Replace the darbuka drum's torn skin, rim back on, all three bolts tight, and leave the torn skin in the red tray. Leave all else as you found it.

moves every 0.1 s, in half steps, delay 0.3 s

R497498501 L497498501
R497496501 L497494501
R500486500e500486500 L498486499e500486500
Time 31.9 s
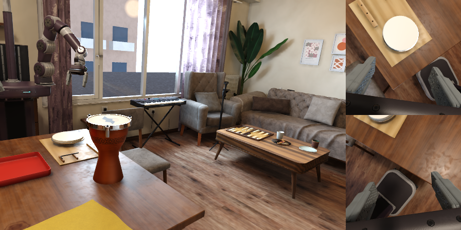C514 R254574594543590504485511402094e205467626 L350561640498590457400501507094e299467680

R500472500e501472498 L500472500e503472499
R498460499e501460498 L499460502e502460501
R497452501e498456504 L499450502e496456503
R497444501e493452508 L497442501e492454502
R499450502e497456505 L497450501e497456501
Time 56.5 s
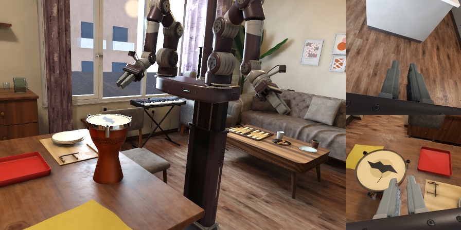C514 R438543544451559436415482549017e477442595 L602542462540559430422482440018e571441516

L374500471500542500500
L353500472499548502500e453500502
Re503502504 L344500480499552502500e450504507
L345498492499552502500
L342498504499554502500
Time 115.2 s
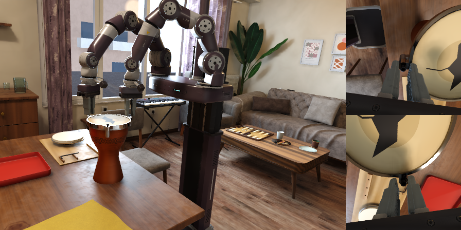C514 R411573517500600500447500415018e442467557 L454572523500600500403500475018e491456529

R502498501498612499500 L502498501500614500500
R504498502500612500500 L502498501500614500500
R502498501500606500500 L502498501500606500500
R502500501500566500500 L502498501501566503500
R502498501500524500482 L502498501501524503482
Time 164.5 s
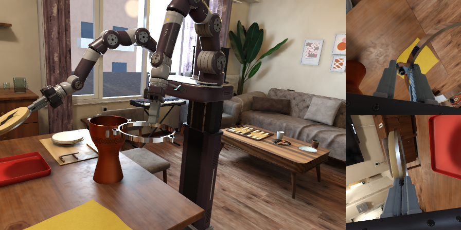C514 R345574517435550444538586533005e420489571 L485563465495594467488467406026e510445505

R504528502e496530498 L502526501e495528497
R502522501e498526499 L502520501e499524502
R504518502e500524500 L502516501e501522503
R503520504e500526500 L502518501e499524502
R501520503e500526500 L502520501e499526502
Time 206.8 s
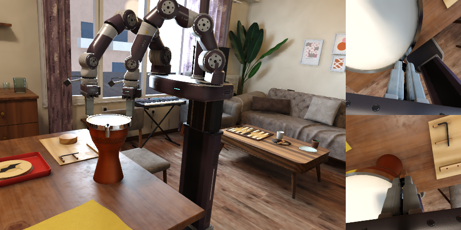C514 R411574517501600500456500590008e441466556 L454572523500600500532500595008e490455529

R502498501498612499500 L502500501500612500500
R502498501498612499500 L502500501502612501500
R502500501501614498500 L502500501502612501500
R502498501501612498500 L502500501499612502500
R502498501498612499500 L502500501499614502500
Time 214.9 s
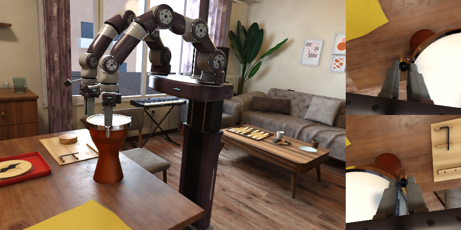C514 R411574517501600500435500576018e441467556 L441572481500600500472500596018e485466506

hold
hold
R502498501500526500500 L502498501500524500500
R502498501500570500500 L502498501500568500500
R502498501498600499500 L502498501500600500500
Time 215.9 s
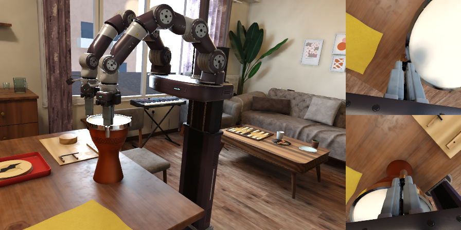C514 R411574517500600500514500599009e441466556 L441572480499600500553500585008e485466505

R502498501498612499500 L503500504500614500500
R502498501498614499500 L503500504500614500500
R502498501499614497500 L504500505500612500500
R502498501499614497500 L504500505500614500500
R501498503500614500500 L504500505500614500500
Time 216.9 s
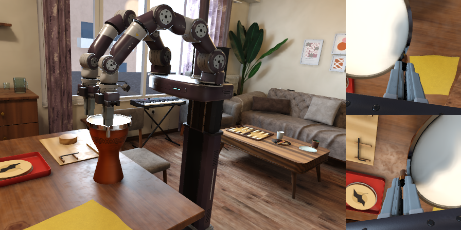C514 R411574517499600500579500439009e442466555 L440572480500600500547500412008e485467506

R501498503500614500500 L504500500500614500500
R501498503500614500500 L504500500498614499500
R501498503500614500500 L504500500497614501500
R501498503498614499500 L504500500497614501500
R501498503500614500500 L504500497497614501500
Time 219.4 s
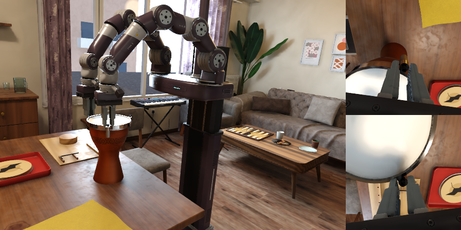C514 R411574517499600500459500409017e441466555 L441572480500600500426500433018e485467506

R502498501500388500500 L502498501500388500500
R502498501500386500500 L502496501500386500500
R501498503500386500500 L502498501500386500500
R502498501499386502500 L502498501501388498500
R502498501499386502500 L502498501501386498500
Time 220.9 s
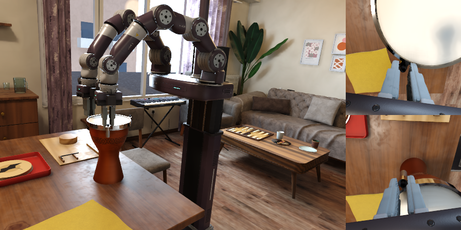C514 R411574517501600500542500591017e441466555 L441572481500600500575500566018e485467506

R502498501500386500500 L502498501500386500500
R502498501500394500500 L501498503500394500500
R502498501499434502500 L501500503500434500500
R502498501499476502483 L502498501500476500482
R502498501500500500500 L502498501500500500500
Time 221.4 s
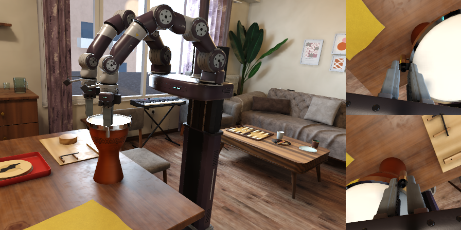C514 R411574517501600500444501583017e441466555 L441572480500600500482500598018e485467506

R501500503500516500500 L502498501500516500500
R501500503500552500500 L502498501500552500500
R501500503500590500500 L502498501499590502500
R501500503500610500500 L502498501499610502500
R502500501500612500500 L502498501500612500500
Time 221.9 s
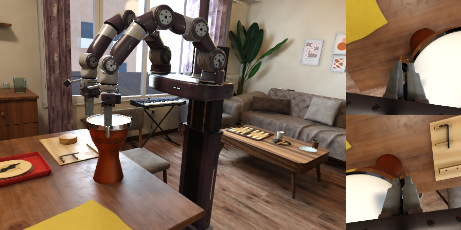C514 R411574517501600500449500586008e441466555 L441572481500600500488500599009e485467506

R502500501498612499500 L502498501500612500500
R502500501498612499500 L502498501499612502500
R502500501499614497500 L504498502499614502500
R502500501501612498500 L504498502500612500500
R502500501500612500500 L503498504500612500500
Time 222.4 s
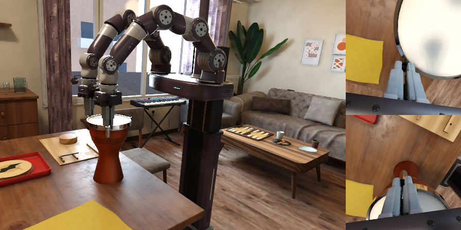C514 R411574517500600499547501588008e441466556 L441572480500600500579500562009e485467505

R502500501500614500500 L501498503500614500500
R500500500498614499500 L501498503500612500500
R500500500498612499500 L502498501499612502500
R500500500498612499500 L502498501499612502500
R500498500500612500500 L502498501500614500500
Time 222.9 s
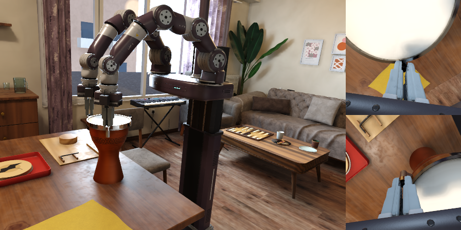C514 R411574517500600500600500504008e441466556 L441572480500600500593500464009e485467505

R499498502500612500500 L502498501500614500500
R499498502500612500500 L502498501499612502500
R499498502500612500500 L502498501499612502500
R499498502500614500500 L502498501497612501500
R499498502500614500500 L502498501497612501500
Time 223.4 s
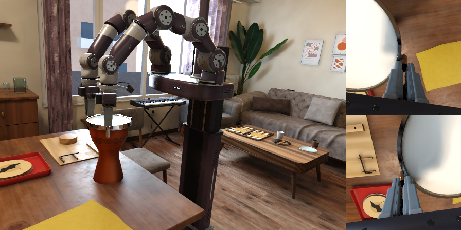C514 R411574517500600500555500416008e441466555 L441572481500600501516501401009e485467505

R499498502499612502500 L503498499497612501500
R498498504499612502500 L503498499499614502500
R498500504500614500500 L503498499499614502500
R498498504500612500500 L503498499497612501500
R500498504500614500500 L503498499497612501500
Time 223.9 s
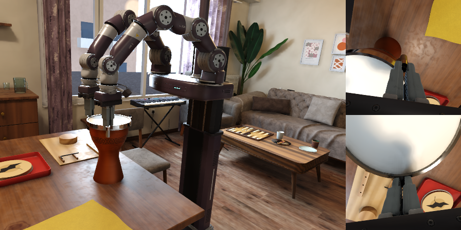C514 R411574517500600501456501410008e442467555 L441572481500600501423500436009e485467505

R500498504500614500500 L503498499497612501500
R500498504500612500500 L503498499499612502500
R500498504500612500500 L502498501499612502500
R500500504500604500500 L502498501499604502500
R500498504502566501500 L500498500499568502500
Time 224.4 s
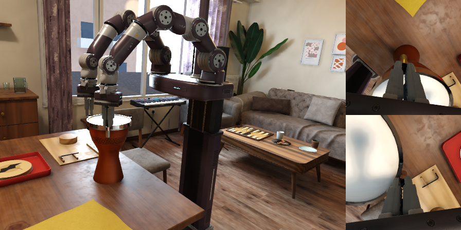C514 R411574517501600500400501493008e441467555 L441572481500600500406500534009e485467506

R502498505502524501500
hold
hold
R501498503500452500510 L503498499500454500510
R501498503500406500500 L503498499500406500508
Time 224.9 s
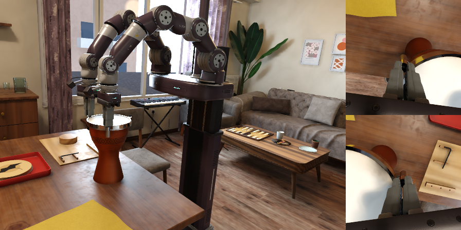C514 R411574517500600500409500542008e441466555 L441572481500600500434500575009e485467506

R501498503502386501500 L502498501498386499500
R502500501502384501500 L502498501498384499500
R502500501500388500500 L502498501500388500500
R501498503500388500500 L504498502501386498500
R503498504499386502500 L503498504501386498500
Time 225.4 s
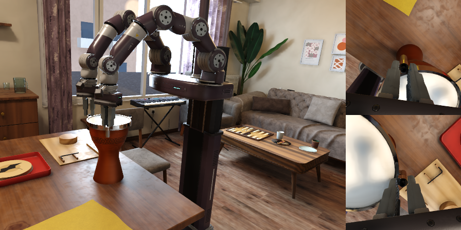C514 R411574517500600501405500469018e441467555 L441572480500600500401500510017e485467506

R504498502499386502500 L501498503500388500500
R502498501500386500500 L502498501500386500500
R502498501502386501500 L502498501501386498500
R502498501502388501500 L502498501501388498500
R502498501500388500500 L502498501500388500500
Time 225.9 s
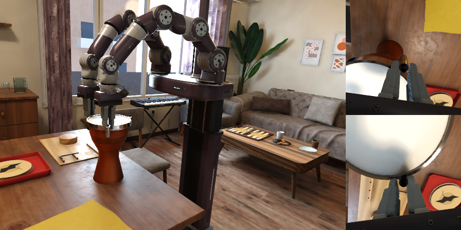C514 R411575517500600500480500402018e441466555 L441572481500600500441500419017e485467506

R502498501500388500500 L502498501500386500500
R501498503499388502500 L503498504501386498500
R501498503499386502500 L502498501501386498500
R502498501502386501500 L502498501500388500500
R502498501502386501500 L502498501500388500500
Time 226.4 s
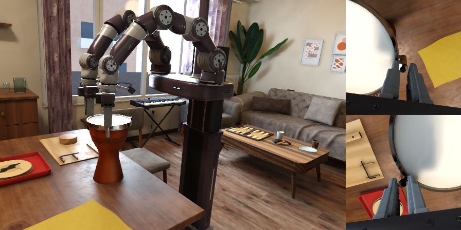C514 R411575517500600500574500433018e441466556 L441572481500600500541500409017e485467506

R502498501499388502500 L502498501500388500500
R504498502499386502500 L502498501500386500500
R502498501499386502500 L501498503500386500500
R502498501502388501500 L501498503500386500500
R501498503502388501500 L502498501500388500500
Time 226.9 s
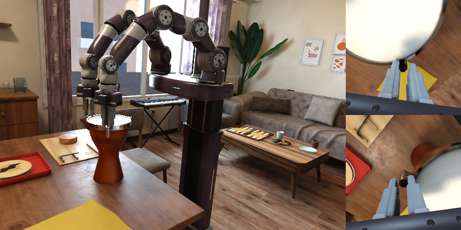C514 R411575517500600499595500530018e441466556 L441572480500600500599500489017e485467505

R502498501499386502500 L502498501500386500500
R502498501499386502500 L504498502500386500500
R503498504499386502500 L504498502500388500500
R503498504500386500500 L502498501500386500500
R502498501502388501500 L502498501500386500500
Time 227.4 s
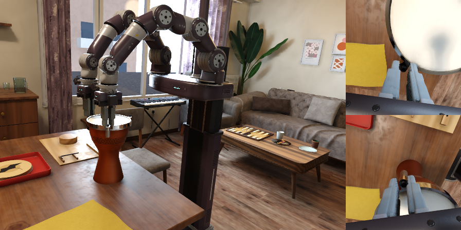C514 R411575517500600499522500597018e441467556 L441572481500600500560500580017e485467506

R500498500501394503500 L502498501500394500500
R502498501499432502500 L502498501500432500500
R504498502498476499482 L502498501500476500483
R502498501500500500500 L501498503500500500500
R501498503500516500500 L502498501500516500500
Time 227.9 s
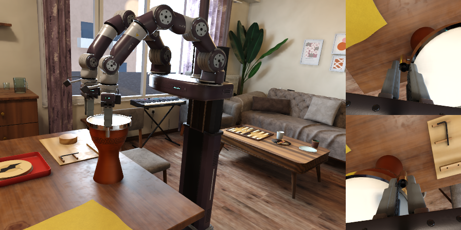C514 R411575517500600500436500577018e441467556 L441572480500600500473500596017e485467506

R501498503500552500500 L502498501500554500500
R501498503500590500500 L502498501500590500500
R501498503500610500500 L502498501499610502500
R501498503500612500500 L502498501499612502500
R502498501500612500500 L502498501499612502500
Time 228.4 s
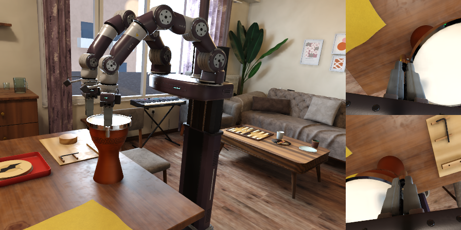C514 R411575517501600500466500594009e441467556 L441572481500600500507500600008e485467506

R502498501499612497500 L504498502500612500500
R502498501498612499500 L504498502500612500500
R500498500500612500500 L504498502500612500500
R500498500500614500500 L504498502500614500500
R501498503498612499500 L504498502499612502500
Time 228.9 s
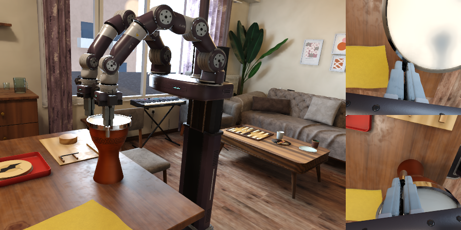C514 R411575517500600499564500577009e441466556 L441572480500600500589500545008e485467506

R501498503498612499500 L502498501499612502500
R501498503501614498500 L502498501500614500500
R501498503501614498500 L504498502498614499500
R501498503500612500500 L504498502499612502500
R501498503500612500500 L504498502499612502500
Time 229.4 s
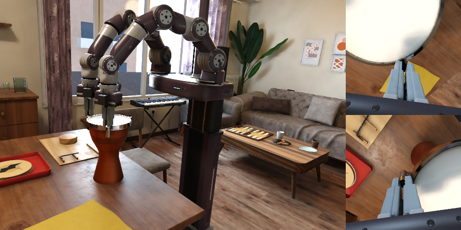C514 R411575517500600500599500484009e442466556 L441572480500600501584500445008e485467505

R501498503500612500500 L504498502498612499500
R501498503500612500500 L504498502498612499500
R501498503500614500500 L504498500499612502500
R500498504498612499500 L504498500499612502500
R501498503498614499500 L504498500497614501500
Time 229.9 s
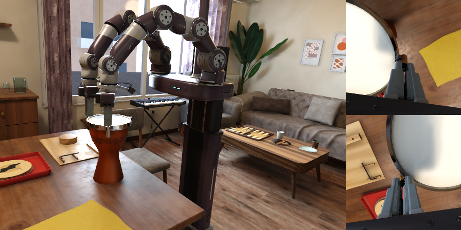C514 R411575517499600500536501407008e442467555 L441572481500600500495500400008e485467506

R503498504500614500500 L503498499497612501500
R503498504500616500500 L503498499497614501500
R503498504500612500500 L503498499497612501500
R504498502501614498500 L503498499499614502500
R502498501498612499500 L503498499499612502500
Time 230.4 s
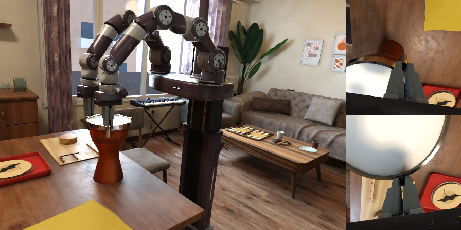C514 R411575517500600500438500421009e442467555 L441572481500600500412500453008e485467506

R502498501498614499500 L503498499499614502500
R502498501500614500500 L503498499499612502500
R501498498500606500500 L501498498499604502500
R501498498500566500500 L501498498499566502500
hold
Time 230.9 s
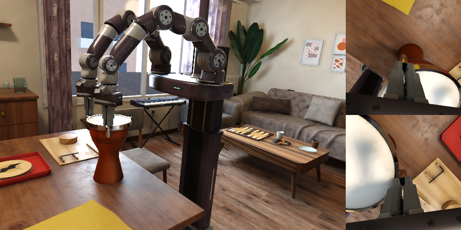C514 R411575518501600501401501514009e441467556 L441572481500600500415500553008e485467505

R500498500500504500500
hold
hold
R499498502499500502510 L501498498497500501510
R499498502499500502509
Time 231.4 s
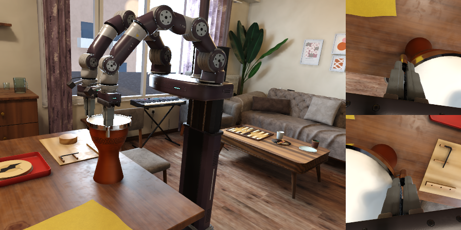C514 R411575517501600501409501542008e441467555 L441572481500600500434500575008e485467505

L502500501500500500500
hold
R504498502500492500500 L502498501500492500500
R504488502500456500500 L502496501500452500500
R504478502500418500500 L502496501500410500500
R504474502500398500500 L502498501500390500500
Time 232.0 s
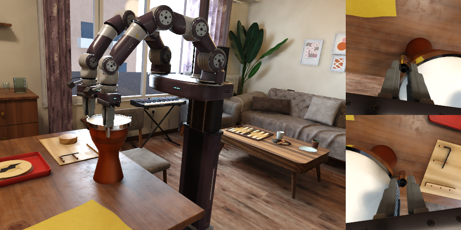C514 R411575517500600500409500542017e441467556 L441573481500600500434500575018e485467505

R504474505502394501500 L502498501501386498500
R505474507502396501500 L502498501501388498500
R509476509500396500500 L502498501501386498500
R515486515500394500500 L503498504500386500500
R519494520500394500500 L503498504498388499500
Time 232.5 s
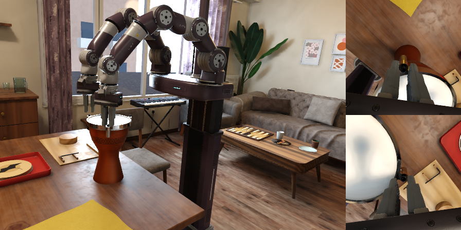C514 R411569518500600501406500465017e443463557 L441572480500600500400500500018e485467505

R522496522500396500500 L502498501501388498500
R524498522500396500500 L502500501501386498500
R529500523502394501500 L502500501501386498500
R531498522502396501500 L502498501500388500500
R535498524500396500500 L502496501500386500500
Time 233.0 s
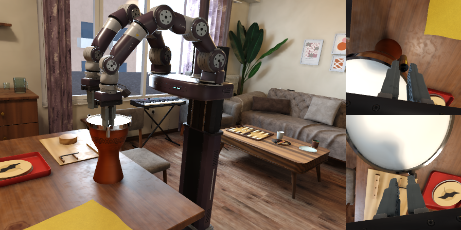C514 R415567522500600500476500403017e446458560 L441572480500600500450500413018e485467505

R538498523500394500500 L502498501500386500500
R539500520502394501500 L501498503501386498500
R540498518502396501500 L501498503501388498500
R542498514502396501500 L502498501500388500500
R543498513500394500500 L502498501500386500500
